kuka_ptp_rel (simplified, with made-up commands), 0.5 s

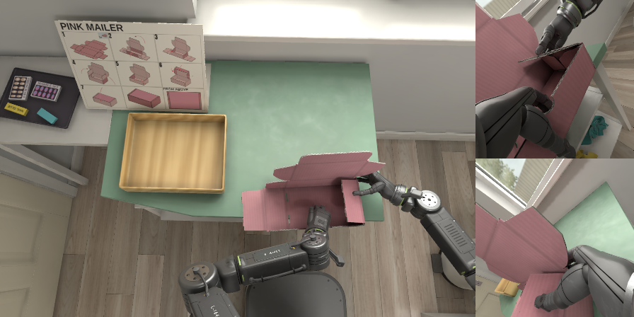R joints 19 34 -40 75 130 -40 -2, 495 -83 858, -19 98 -6, 95 16 -27, 53, tips 17 9 106, 17 73 106, 4 76 105, -10 76 102, -23 77 91. L joints 28 30 -77 113 2 -68 59, 385 12 794, 2 -1 -100, -92 39 -2, 49, tips 12 0 106, 17 -60 104, 4 -62 104, -10 -61 102, -23 -63 92. Torso joints 776. Base. Camera 282 252 1829, 28 1 -96, 2 -100 0

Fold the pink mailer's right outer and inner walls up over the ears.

R: PTP_REL {A1 0.87, A2 -1.39, A3 -0.41, A4 -1.92, A5 -2.14, A6 -1.02, A7 -3.55}
R: GRIP(24.2)
R: SET_thumb({thumb_x 0.8, thumb_y 14.8, thumb_z -3.5})
R: SET_index({index_x 0.1, index_y -11.9, index_z -2.0})
R: SET_middle({middle_x 0.0, middle_y -11.2, middle_z -1.0})
L: PTP_REL {A1 0.00, A2 -0.06, A3 0.00, A4 -0.02, A5 -0.02, A6 -0.03, A7 0.00}
L: GRIP(44.9)
L: SET_thumb({thumb_x -0.1, thumb_y -2.6, thumb_z -0.4})
L: SET_index({index_x -0.2, index_y 1.7, index_z 0.0})
L: SET_middle({middle_x 0.0, middle_y 1.7, middle_z 0.2})
L: SET_ring({ring_x 0.0, ring_y 0.9, ring_z 0.0})
L: SET_little({little_x -0.1, little_y 1.8, little_z 0.0})
